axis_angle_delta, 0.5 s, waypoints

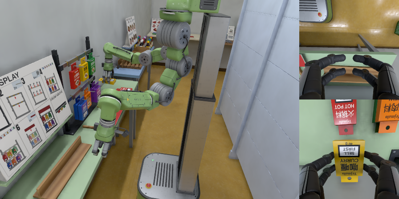R 565 -318 97, 6 -2 -100, -1 100 -2, 65, tips 18 -40 146, 18 41 146, -18 41 146, -18 -41 146. L 322 481 112, 17 0 -99, 0 100 0, 15, tips 18 15 130, 18 -15 131, -18 -15 131, -18 16 131. Base. Camera 75 1075 698, 9 -88 -47, -99 -14 6

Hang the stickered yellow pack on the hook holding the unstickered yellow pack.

right position: -3.4 7.6 2.7; rotation: -0.17 -0.86 -0.49 20.6; gripper: 5.0; thumb: 0.0 1.4 -0.2; index: 0.0 -2.1 -0.3; middle: 0.0 -2.1 -0.3; ring: 0.0 2.1 -0.3
left position: -0.1 0.0 0.0; rotation: -0.18 -0.98 -0.02 0.1; gripper: 1.4; thumb: 0.0 0.0 0.0; index: 0.0 0.0 0.0; middle: 0.0 0.0 0.0; ring: 0.0 0.0 0.0
base: 0.0 0.0 0.0
